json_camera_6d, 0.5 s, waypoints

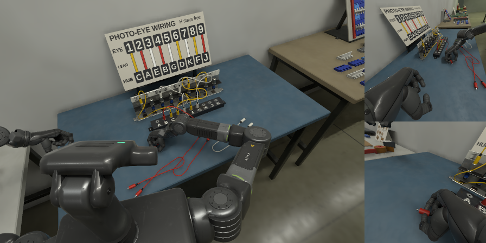R -139 139 945, -24 87 42, -77 -44 47, 1, tips 18 34 106, 18 57 108, 7 44 64, -10 40 58, -21 40 52. L -460 114 775, 49 71 51, -39 70 -60, 8, tips 17 -30 106, 18 -64 108, 6 -43 74, -10 -40 66, -21 -40 59. Base. Camera 785, -6 -67 -74
{"right": {"position": [-0.139, 0.139, 0.945], "rotation": [-0.593, 0.213, -0.776, -0.768, -0.440, 0.466], "gripper": 0.001, "thumb": [0.018, 0.034, 0.106], "index": [0.018, 0.057, 0.108], "middle": [0.007, 0.044, 0.064], "ring": [-0.010, 0.040, 0.058], "little": [-0.021, 0.040, 0.052]}, "left": {"position": [-0.460, 0.114, 0.775], "rotation": [0.784, -0.095, -0.613, -0.386, 0.699, -0.602], "gripper": 0.008, "thumb": [0.017, -0.030, 0.106], "index": [0.018, -0.064, 0.108], "middle": [0.006, -0.043, 0.074], "ring": [-0.010, -0.040, 0.066], "little": [-0.021, -0.040, 0.059]}, "base": [0.000, 0.000, 0.000]}

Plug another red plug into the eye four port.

{"right": {"position": [-0.142, 0.112, 0.916], "rotation": [-0.592, 0.213, -0.777, -0.768, -0.441, 0.465], "gripper": 0.000, "thumb": [0.018, 0.043, 0.101], "index": [0.020, 0.048, 0.103], "middle": [0.007, 0.045, 0.062], "ring": [-0.011, 0.043, 0.056], "little": [-0.021, 0.041, 0.052]}, "left": {"position": [-0.460, 0.114, 0.775], "rotation": [0.785, -0.094, -0.613, -0.386, 0.699, -0.602], "gripper": 0.009, "thumb": [0.017, -0.029, 0.107], "index": [0.018, -0.064, 0.108], "middle": [0.006, -0.043, 0.074], "ring": [-0.010, -0.041, 0.065], "little": [-0.021, -0.040, 0.059]}, "base": [0.000, 0.000, 0.000]}
